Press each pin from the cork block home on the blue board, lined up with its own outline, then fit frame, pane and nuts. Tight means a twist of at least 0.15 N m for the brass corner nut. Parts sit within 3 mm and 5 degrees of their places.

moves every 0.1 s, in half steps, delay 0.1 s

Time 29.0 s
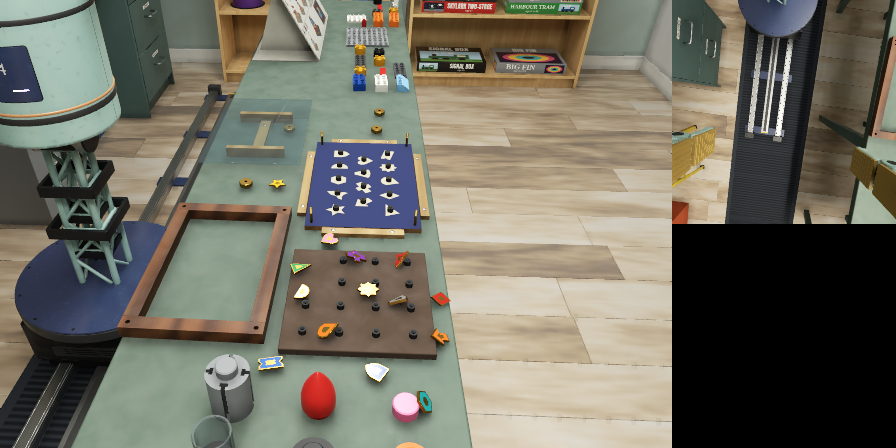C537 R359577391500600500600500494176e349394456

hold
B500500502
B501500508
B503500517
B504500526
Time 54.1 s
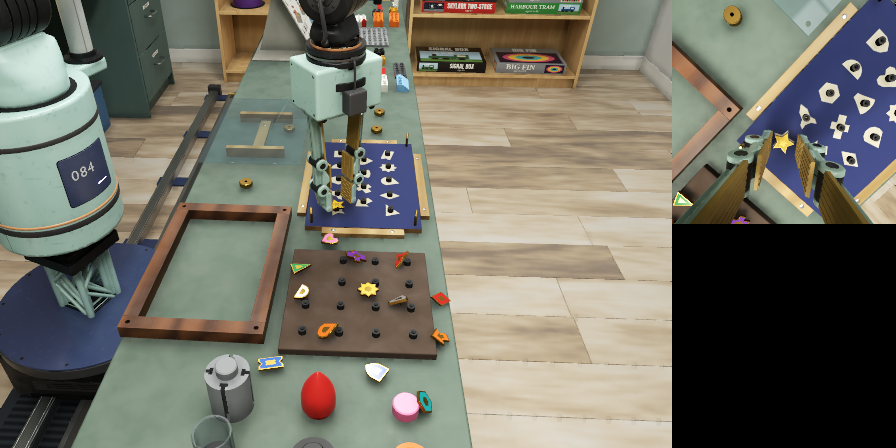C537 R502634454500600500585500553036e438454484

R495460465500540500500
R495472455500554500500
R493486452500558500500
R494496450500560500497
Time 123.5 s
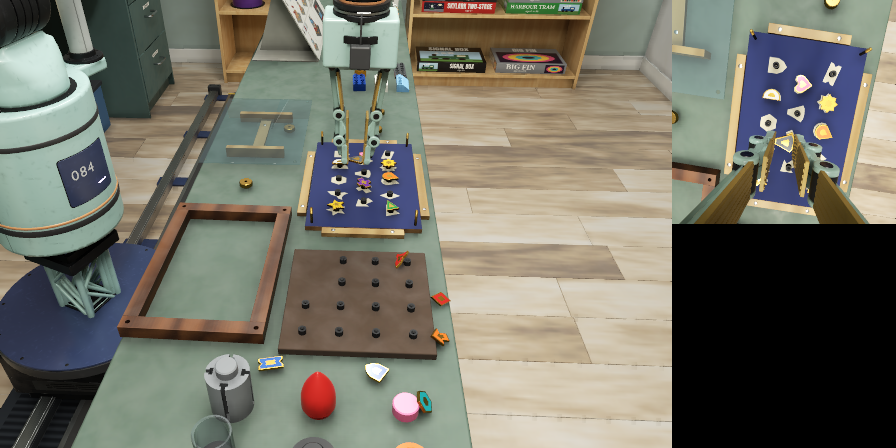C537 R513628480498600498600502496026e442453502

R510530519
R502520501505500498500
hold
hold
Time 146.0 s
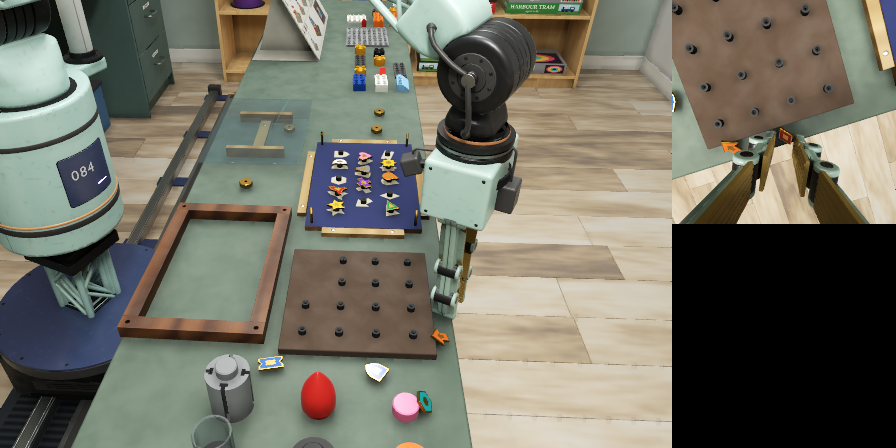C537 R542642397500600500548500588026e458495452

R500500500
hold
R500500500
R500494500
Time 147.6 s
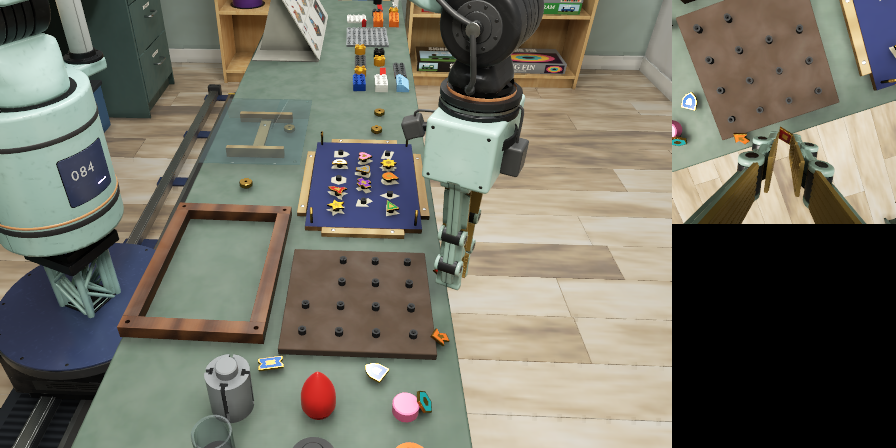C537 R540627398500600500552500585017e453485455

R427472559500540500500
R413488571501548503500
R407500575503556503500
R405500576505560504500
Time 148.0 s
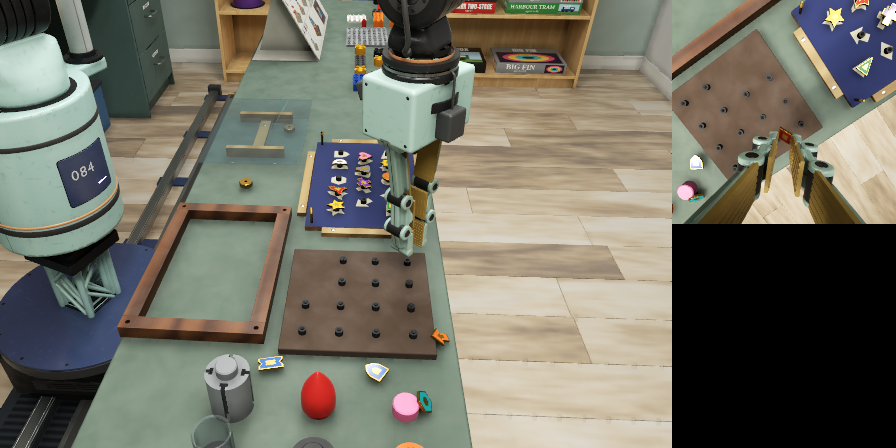C537 R522624412502600498579500561017e442466464

R405500576505562504500
R407500577505562504500
R407500575505562504500
R405500574505560504500
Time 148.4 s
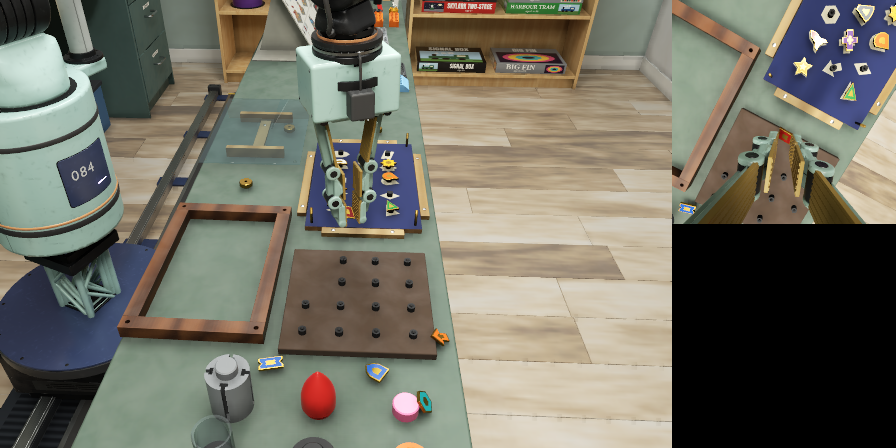C537 R502623429502600498598498518017e431453473

R405500574505556504500
R408502573504552506500
R423516562504542506500
R442530548505530504500
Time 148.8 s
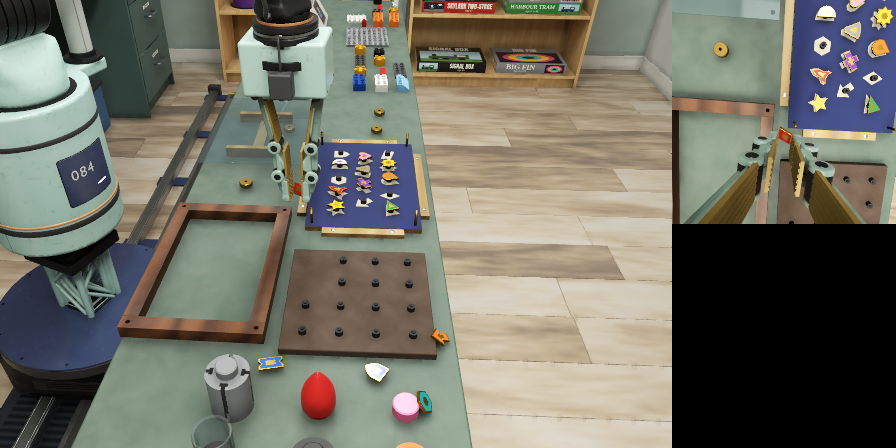C537 R482625444502600498598498479017e422444481

R468538526505516504500
R491534507503506503500
R500520500
hold
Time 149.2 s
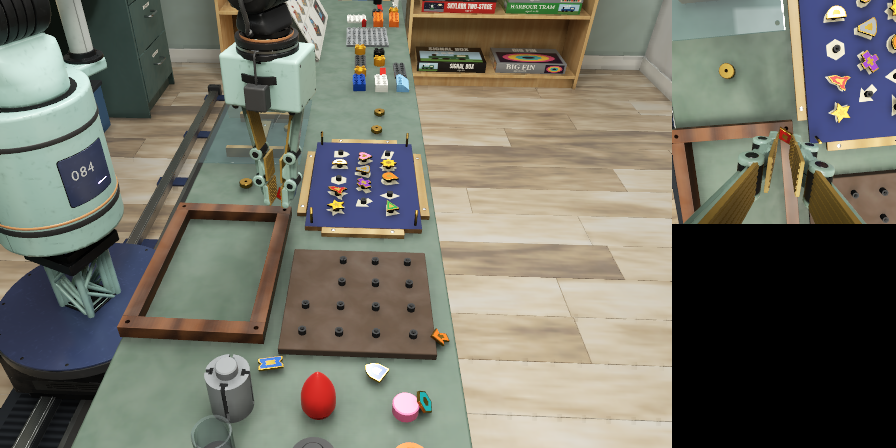C537 R478631447500600500596500472017e424446479

R500498500
hold
R500502500
R500510500
R500520500
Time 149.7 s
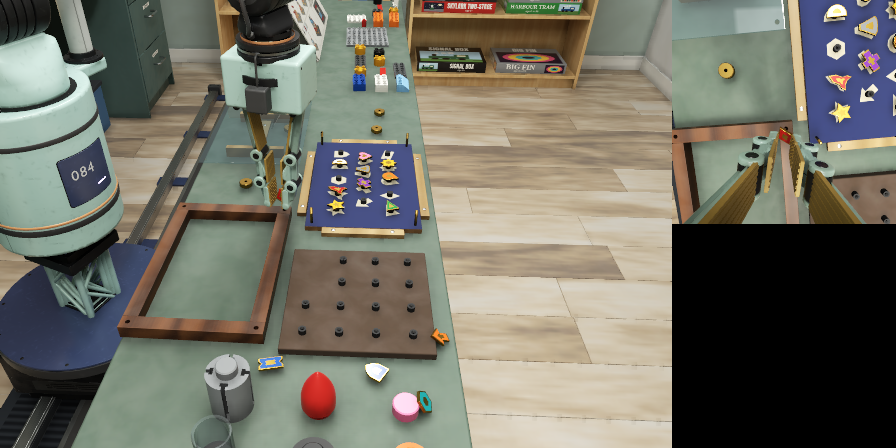C537 R478631447500600500596500472017e425447479

R500524500
R500520500
R500514500
R500510500
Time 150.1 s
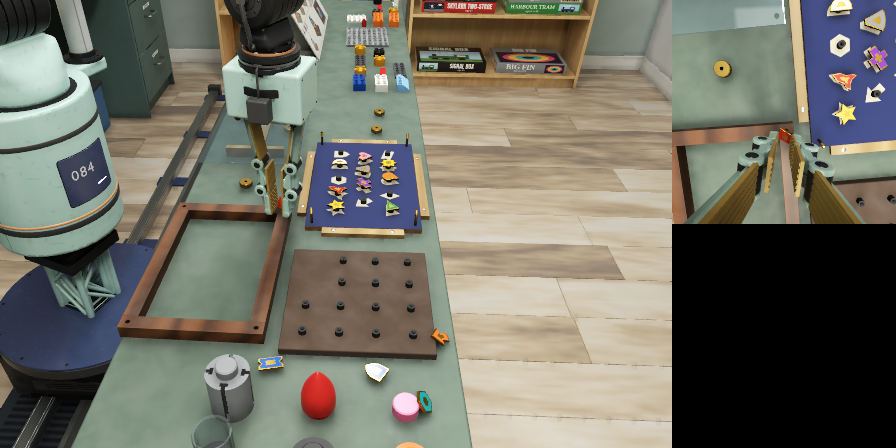C537 R478636447500600500596500472017e428449477

hold
R502502501500500500513
hold
hold
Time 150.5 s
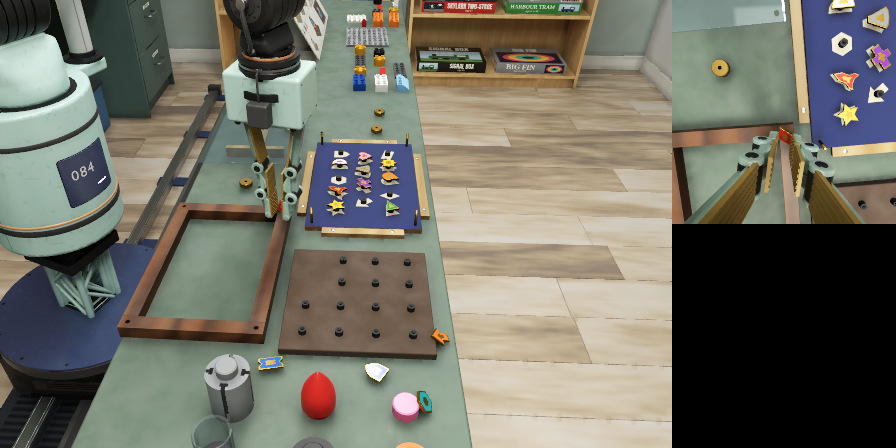C537 R478637447500600500596500472018e428449477

hold
hold
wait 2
R501496498
R500490500
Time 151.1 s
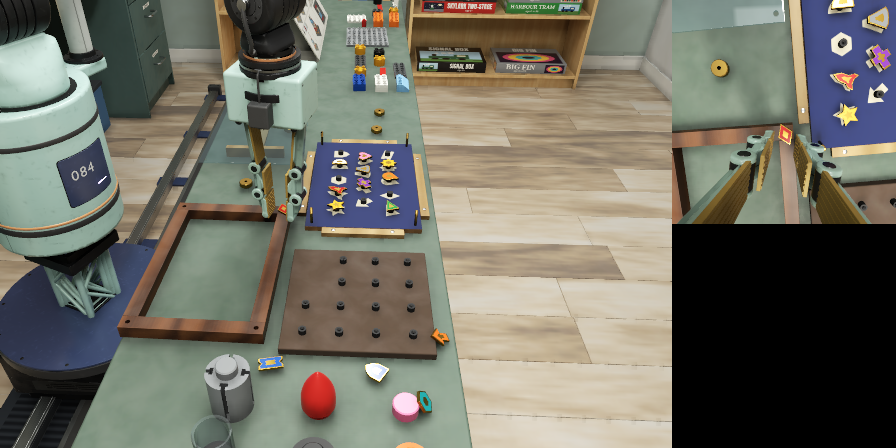C537 R478637447500600500596500472031e428449477

R500480500
R499474502
R501466507500502500500
R506466513500504500497
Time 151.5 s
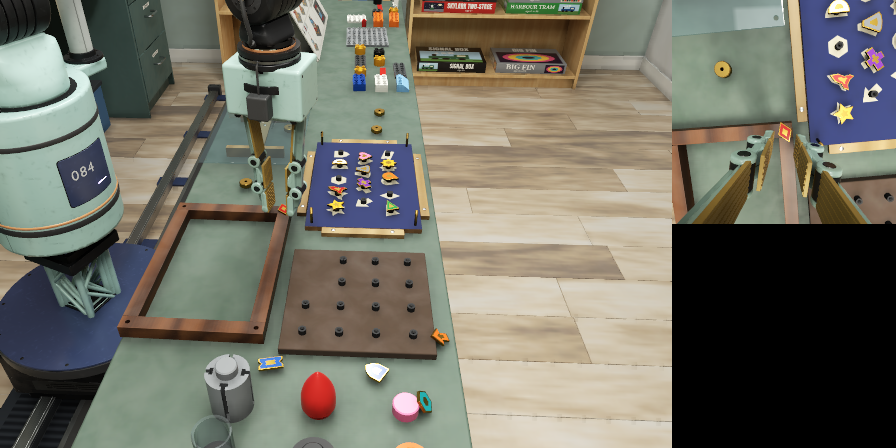C537 R478632448500600500596500472031e424446479

R506476517500504500500
R506492517
R504500510
hold
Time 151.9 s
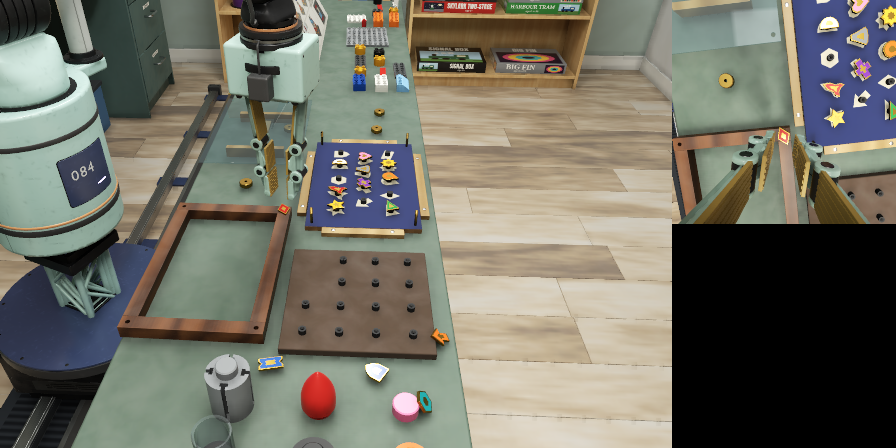C537 R479628451500600499595500470028e423444483

hold
hold
R500500500500502500500
hold
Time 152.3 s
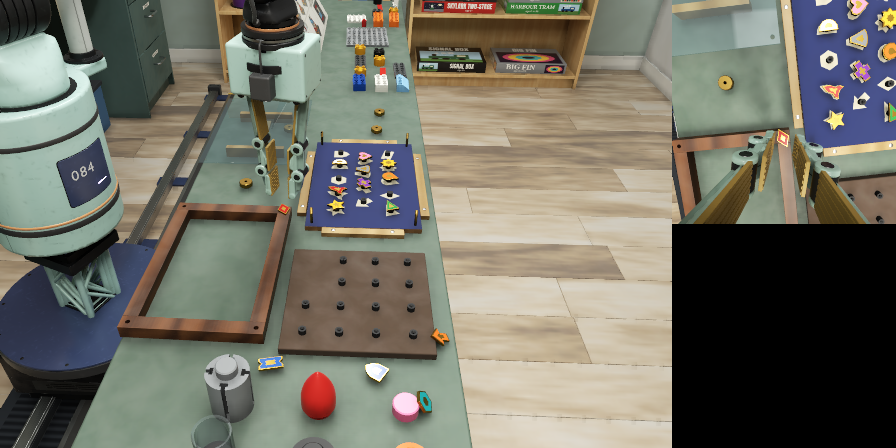C537 R479628451500600500595500470028e423444483

hold
R498514499
R498530499502500501500
R500536500
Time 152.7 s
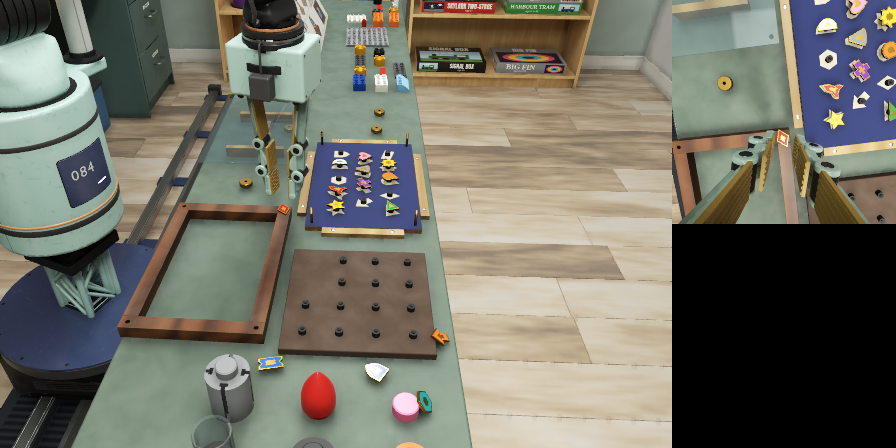C537 R479630451500600500595500469028e425446481

R500530500
R498524499
R498518499
R500508500
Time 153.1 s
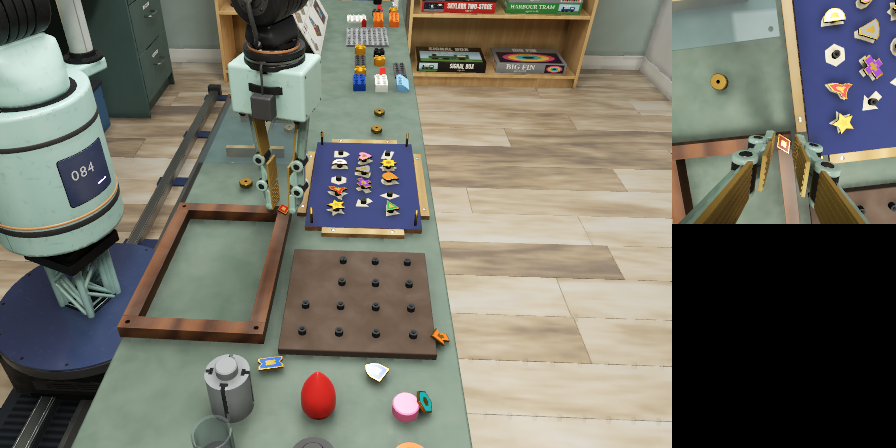C537 R479637451499600501595501469028e429449479

hold
hold
hold
R500500500500500500472
hold
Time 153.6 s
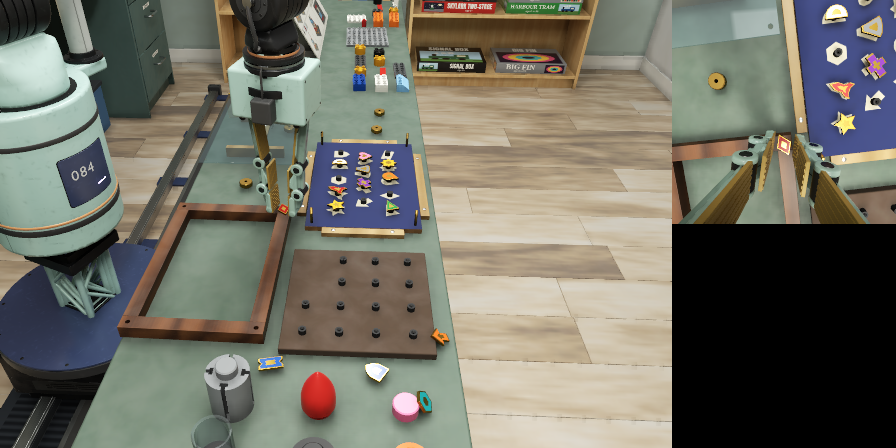C537 R479637451500600500595500469028e429449479

hold
hold
hold
hold
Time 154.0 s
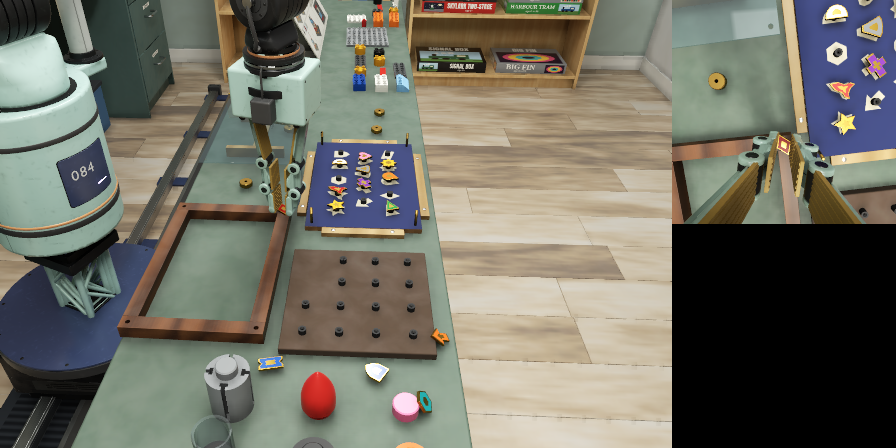C537 R479637451500600500595500469017e429449479

R500496500
R500490500
R500478500
R500468500
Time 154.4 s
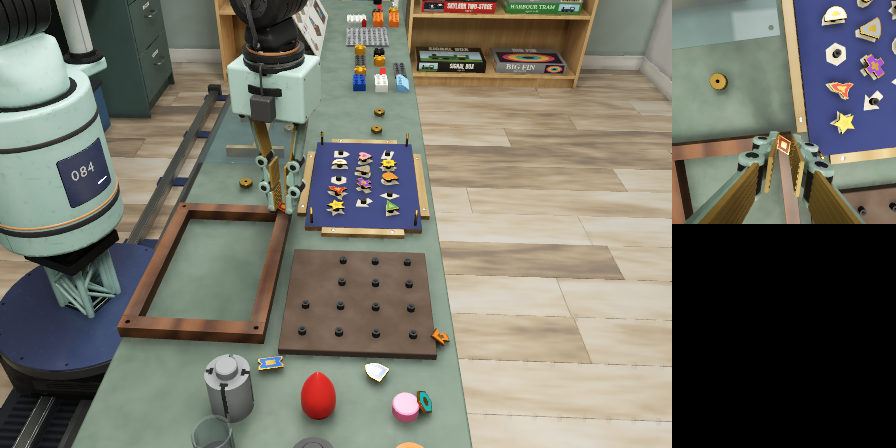C537 R479635451500600500595500469017e427448480

R500466500
R500474500
R500484500
hold
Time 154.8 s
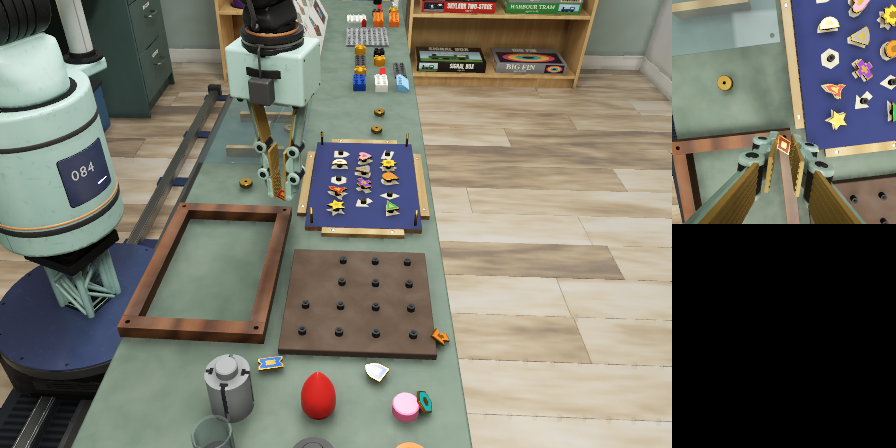C537 R479629451500600500595500469017e424445482

R500500500
hold
hold
R516494504500496500500
R533488509500486500500
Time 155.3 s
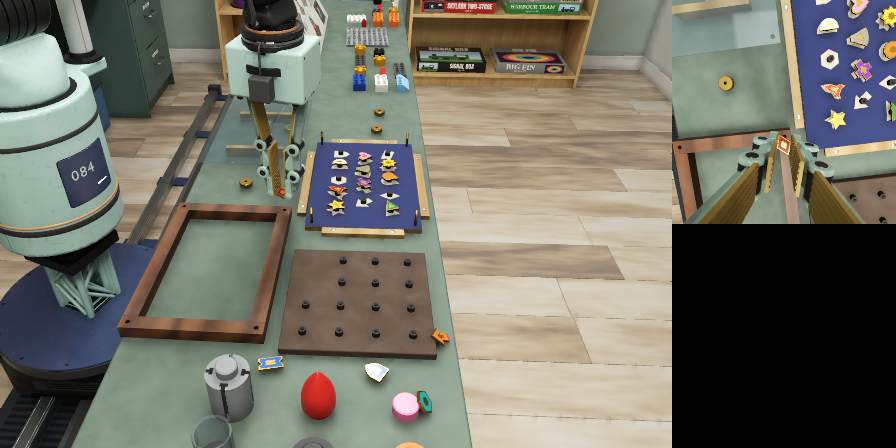C537 R480628451500600501595500470017e424445482

R558490517500466500500
R576496524500448500500
R582500527501438498500
R577500523501436498500
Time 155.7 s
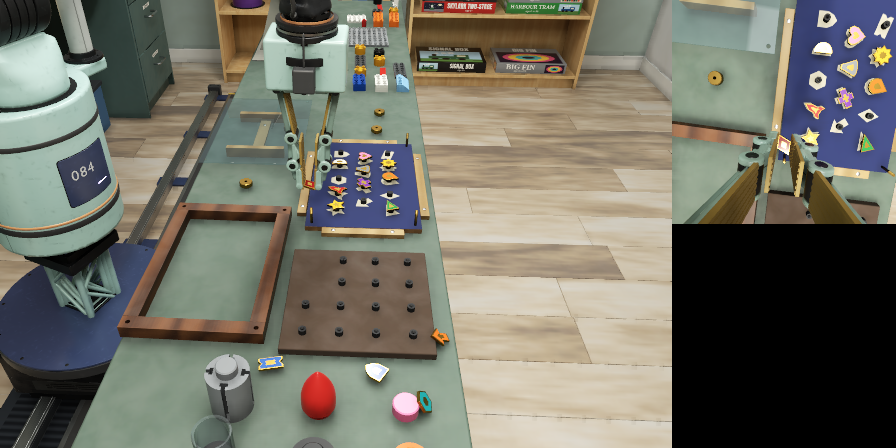C537 R495627456498600500600502505017e431448486

R573500521501434496500
R573500523501434496500
R575500524500434496500
R577502523500436496500
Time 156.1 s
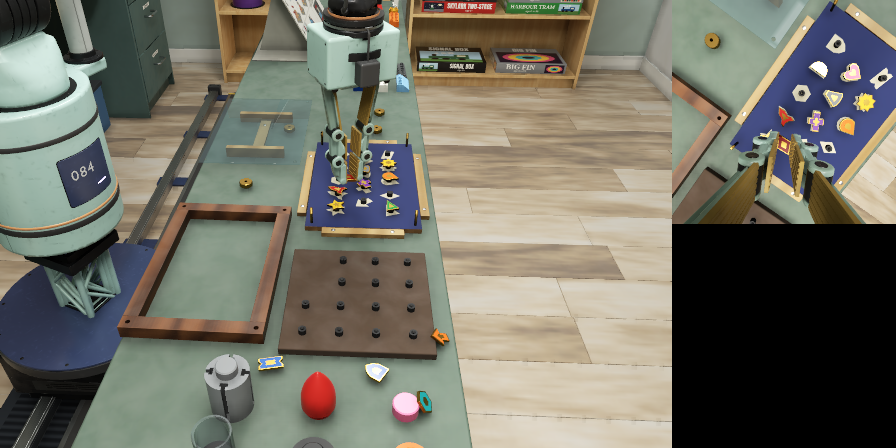C537 R511627461498600500585502553017e440453490

R579510523501440496500
R573520521501450496500
R548526515500470496500
R519528506500488496500
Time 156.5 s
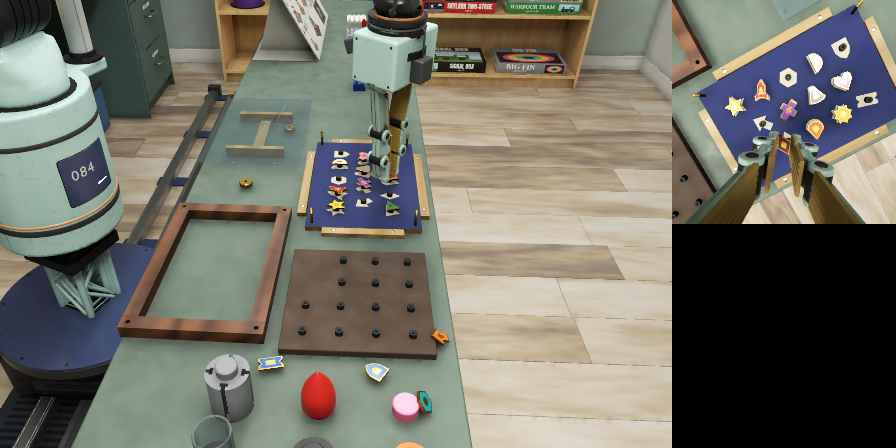C537 R526630466498600500560501580017e449461492

R503518499
R498506499
hold
hold
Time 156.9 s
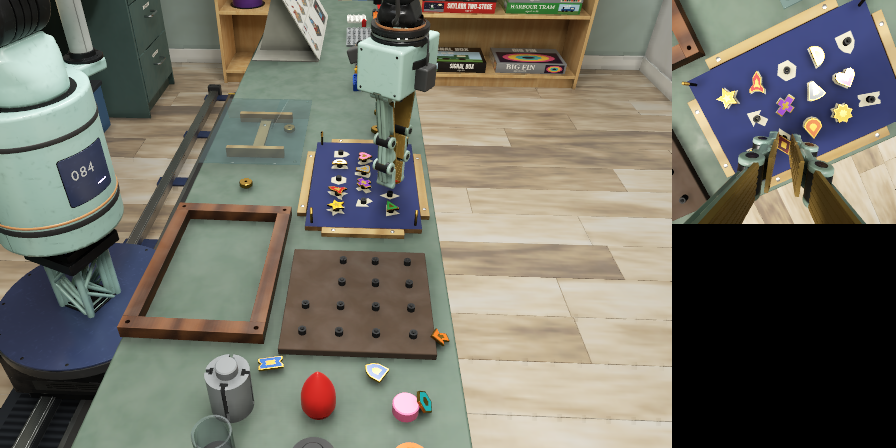C537 R526632466500600500559500581017e450461492

R500512500
R500520500
R501522498
R500516500
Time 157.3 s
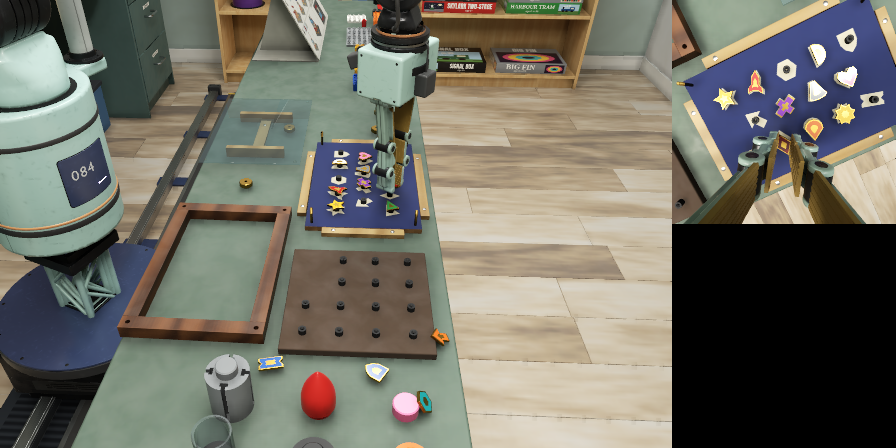C537 R526636466500600500559500581017e451463491

R500514500
R500514500
R500516500
R500518500
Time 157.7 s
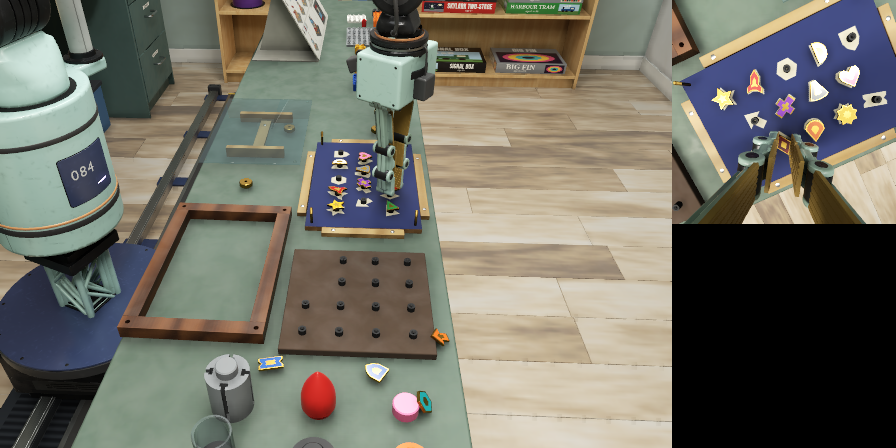C537 R526637466500600500559500581017e452464491

R500518500
R500520500
R500520500
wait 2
R500522500
R500524500
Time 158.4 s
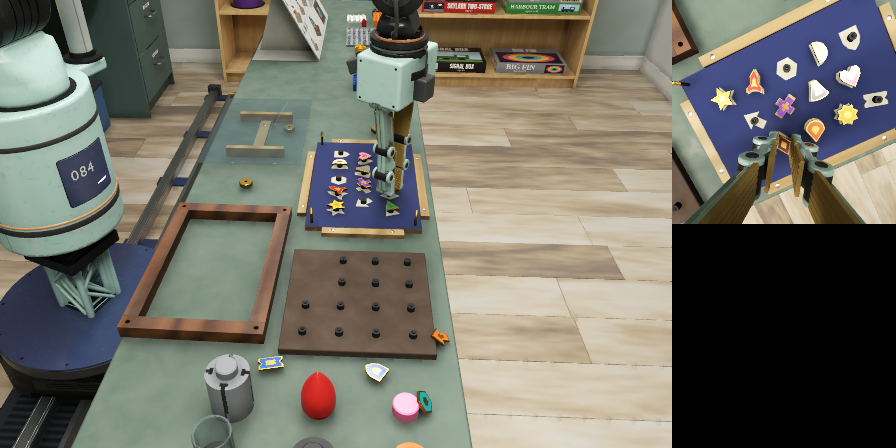C537 R526637466500600500559500581017e452465491

R500518500
hold
hold
R500510500
R500504500500500500510
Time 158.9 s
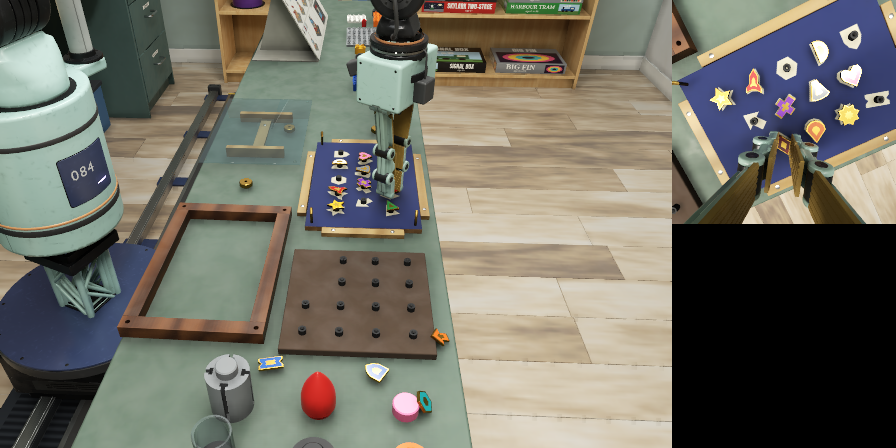C537 R526638466500600500559500581017e452464491

R500502500500500500507
hold
hold
R500498500
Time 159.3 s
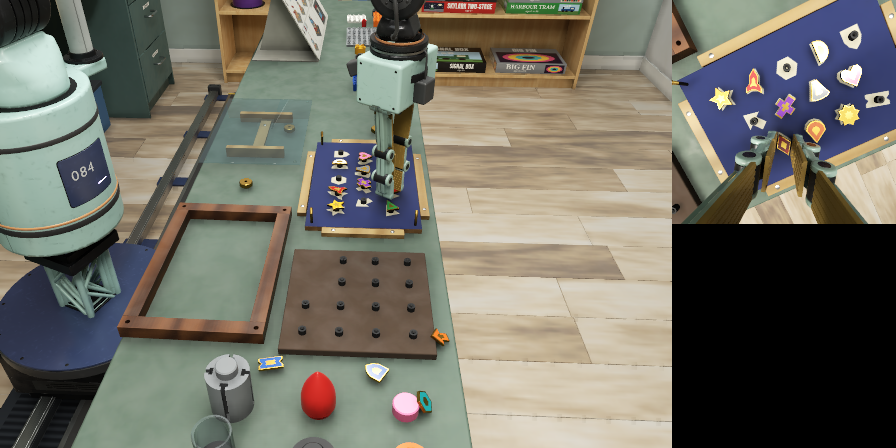C537 R526638466500600500559500581024e452465491

R500480500
R500462494
R505452465500496500500
R511454431500490500509
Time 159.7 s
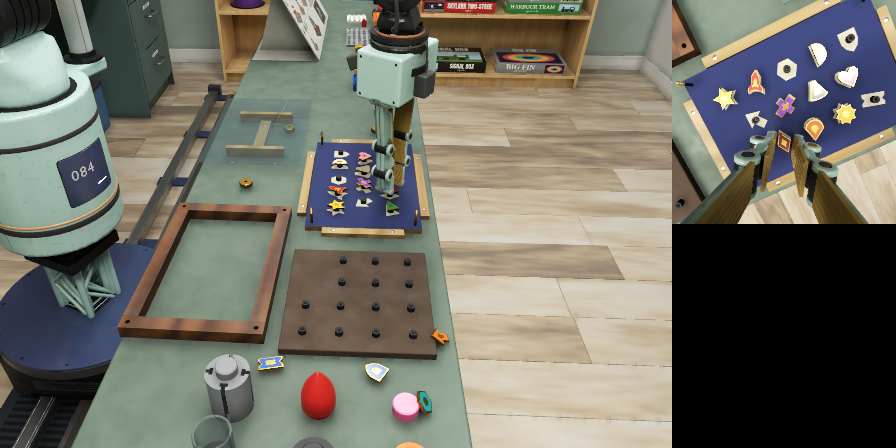C537 R527632465500600500559500581024e449461490

R514472402502486501500
R517492384502484501500
R518504376500482500500
R518502376498482499500
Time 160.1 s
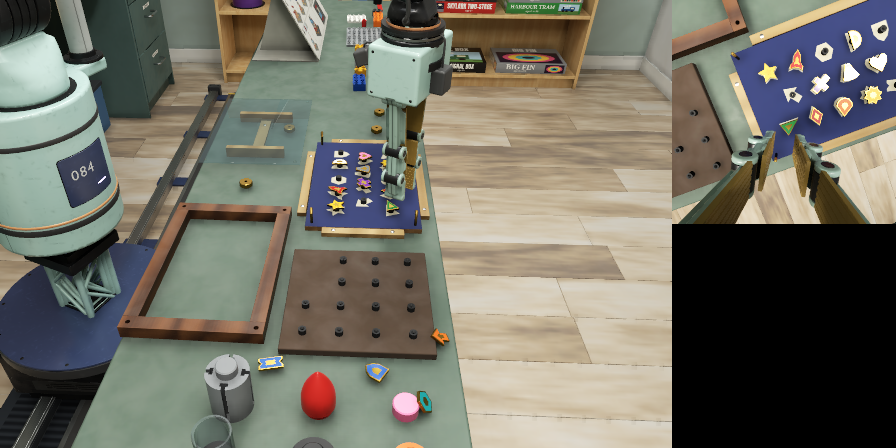C537 R530627442500600501550499587033e449467477

R519500374496480499500
R519504374496478499500
R518502376496480499500
R518504376496480499500
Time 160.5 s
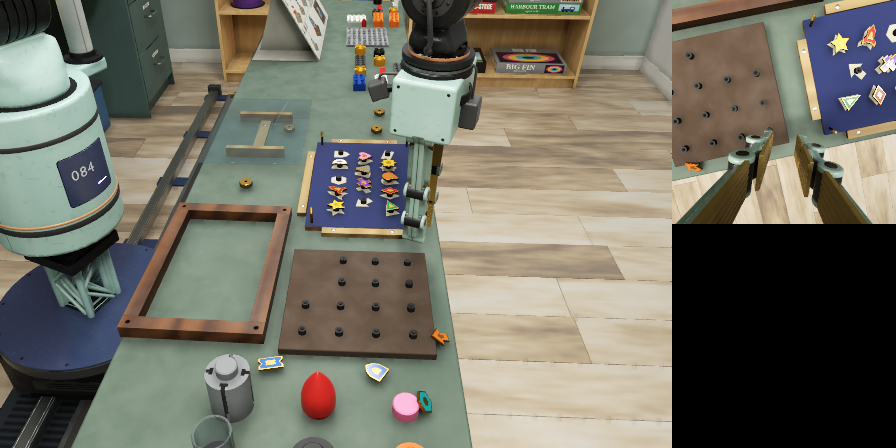C537 R534627415500600502535498593033e451477462

R518504376496482499500
R518504376496484499500
R516510390494486498500
R513518408494490498500
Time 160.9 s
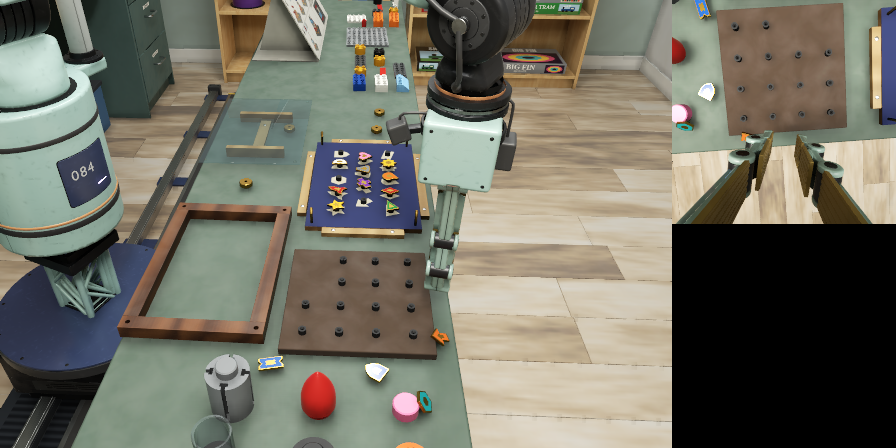C537 R538627389499600502523498597033e453492447

R509526445494494498500
R505532476
R502520494
hold
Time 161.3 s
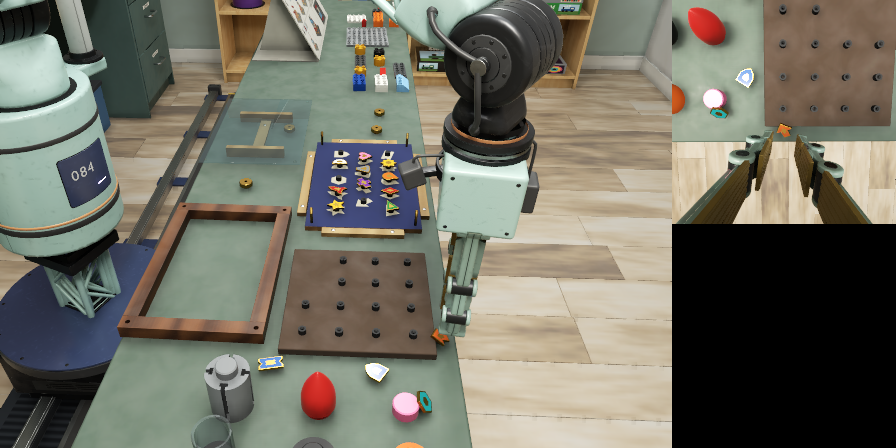C537 R540633379499600501519499598033e455498443

hold
hold
R504516500500502500500
R506528500
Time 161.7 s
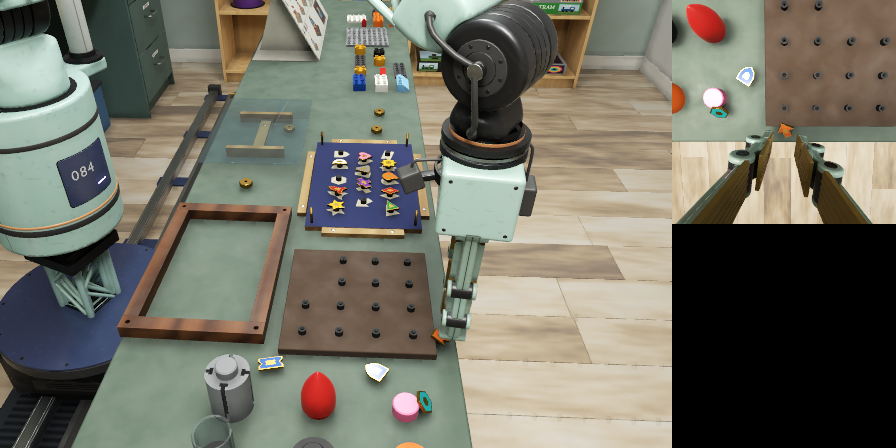C537 R540633379500600500519500598033e455498443

R504538500500502500500
R502532501
R501526498
R500520500
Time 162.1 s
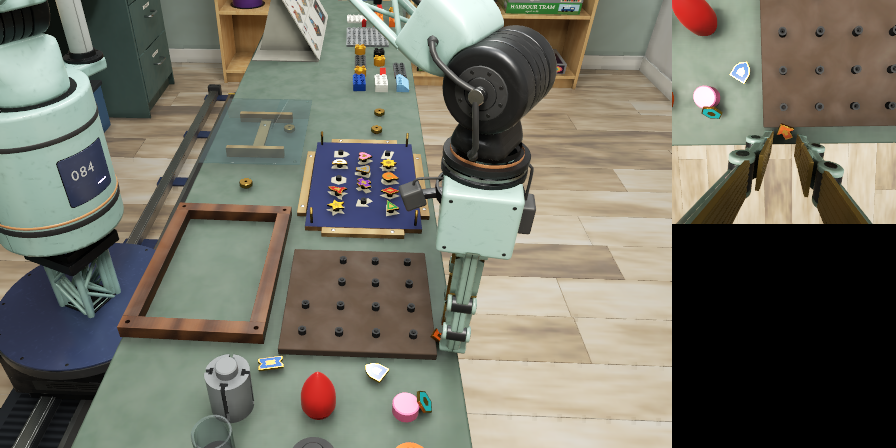C537 R541640379500600500520500598033e457502442

R500508500
hold
hold
R500500500500502500487
hold
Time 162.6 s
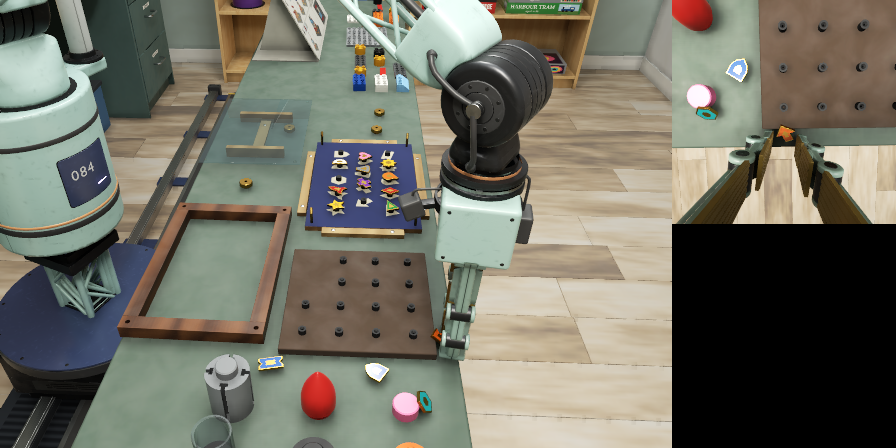C537 R541642379500600500521500598033e457503442

hold
hold
hold
hold
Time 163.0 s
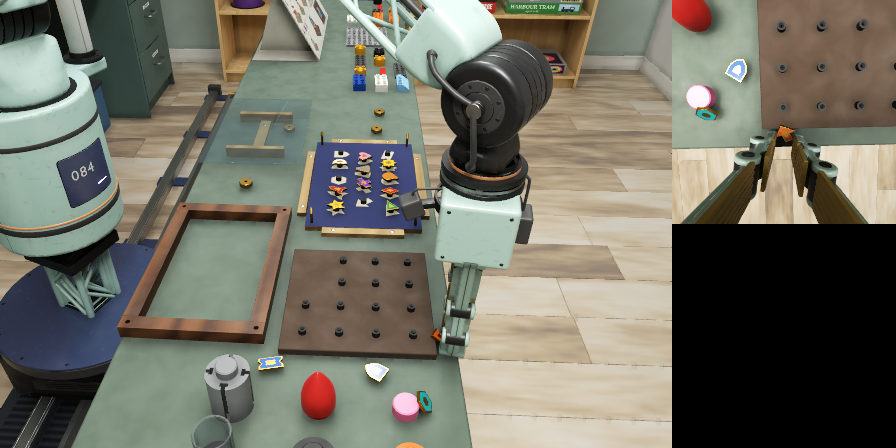C537 R541642379500600500521500598023e457503442

R500496500500500500496
R500490500
R500478500
R500468500
R500466500
